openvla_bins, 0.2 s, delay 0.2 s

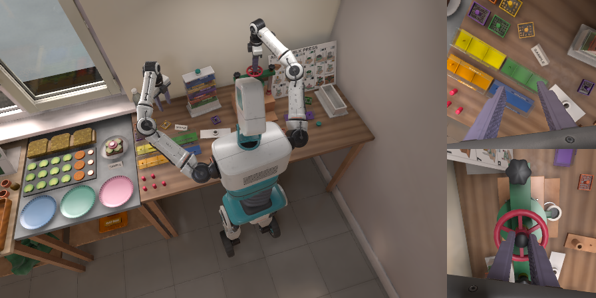R 181 -469 1534, 5 53 85, 8 84 -53, 22. L -324 -241 1467, 5 54 84, 57 -71 42, 53. Base. Camera 1391, -5 -54 -84

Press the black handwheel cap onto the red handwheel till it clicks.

128 129 129 128 128 128 2 128 128 128 128 128 128 105 128 128 128
